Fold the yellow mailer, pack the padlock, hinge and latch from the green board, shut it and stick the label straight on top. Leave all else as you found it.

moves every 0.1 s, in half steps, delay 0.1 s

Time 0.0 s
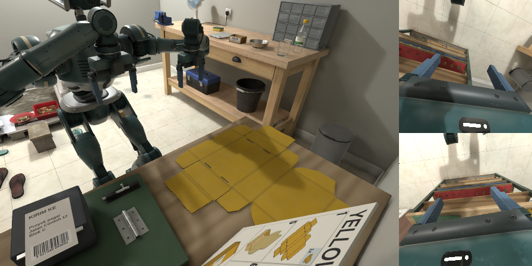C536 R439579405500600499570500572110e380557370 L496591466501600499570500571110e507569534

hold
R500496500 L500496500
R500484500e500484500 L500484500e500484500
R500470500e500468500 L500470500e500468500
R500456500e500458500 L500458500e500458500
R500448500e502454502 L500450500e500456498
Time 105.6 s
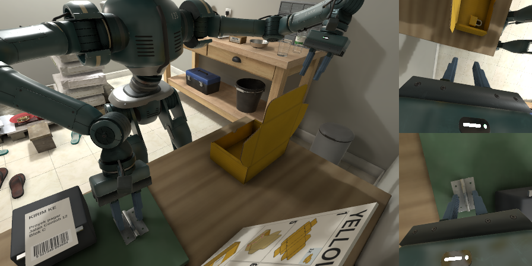C536 R467612316509595470423488438032e393532346 L592561413475595482435497576036e580539487

hold
hold
hold
hold
hold
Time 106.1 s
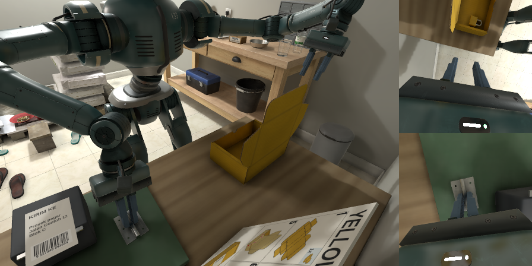C536 R467612316510595470423488438009e393532346 L592561413475595482435497576036e580539487

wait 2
R500472500
R500438500
R502398500
R508382506
R537400529e518456502
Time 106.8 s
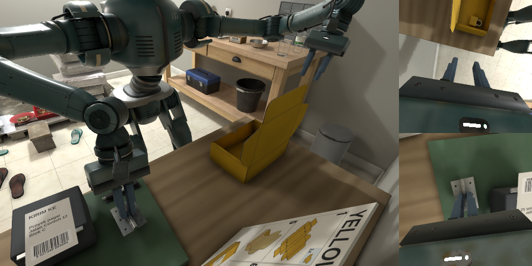C536 R467600316510595470423488438009e390528347 L592561412475595482435497576036e580539487

R569434556
R592470576
R598496584500498500500
R600510588e608482493
R602510587500498500500
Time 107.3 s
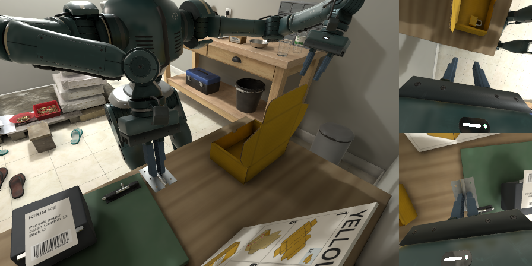C536 R484585331509595469423487437009e405520345 L592561413475595482435497576036e580539487

R602506587
R602506585
R602504585
R600504586e613500537
R600504586500498498500e609500547
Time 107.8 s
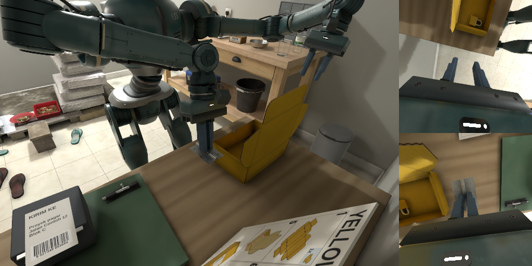C536 R512587354509595469424487437009e437518348 L592561412475595483435497576036e580539487

R602504585e607504557
R602508583
R600512576
R583528552
R563540524
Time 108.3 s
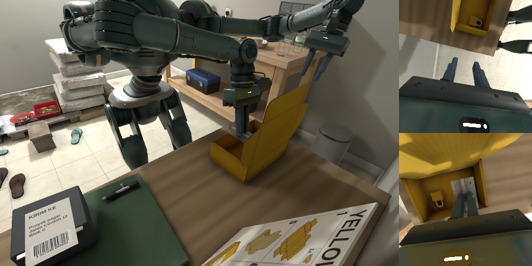C536 R539590377509595470424487436009e466521364 L592561413475595483435497576036e580539487

R532530505
R510510498
hold
hold
R500500498
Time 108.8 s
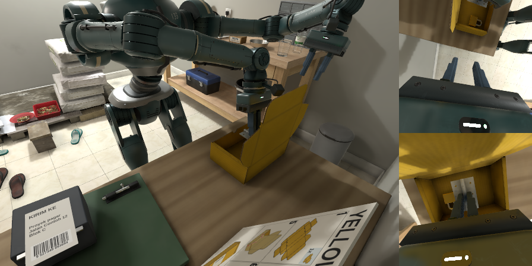C536 R547595380510595470424488436009e473526371 L592561412475595482435497576036e580539487

hold
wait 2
R500532500
R500564500
R498578500
R500570500
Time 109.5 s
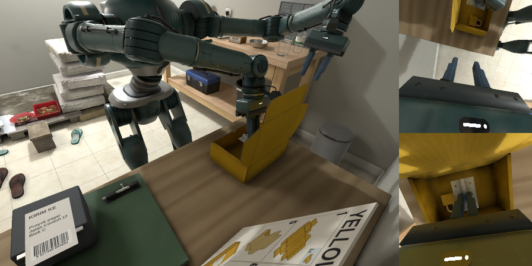C536 R547602380510595470424487436009e474530371 L592561413475595482435497576036e580539487

R498554500
R500536500500500500515
R500516500500498500514
hold
R500502500500500500500
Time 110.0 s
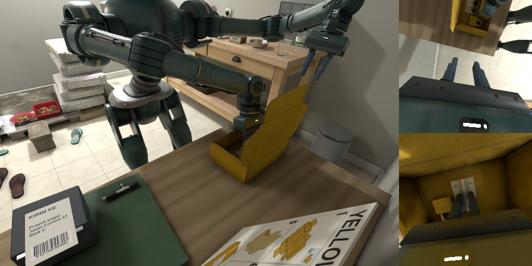C536 R547614380510595470424487436020e475537372 L592561412475595482435497576036e580539487

hold
hold
R500450500
R498398500
R478378495
R454396487500498500503
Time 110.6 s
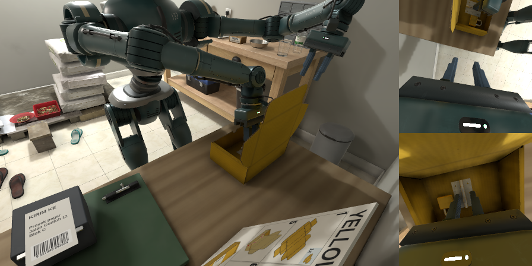C536 R547604380510595470424488436023e474531370 L592561412474595482435497576036e580539487

R427432460502484504500
R404468434504468508504
R394490417506462510500
R394496413506460510503e378490435
R394498415504460510500
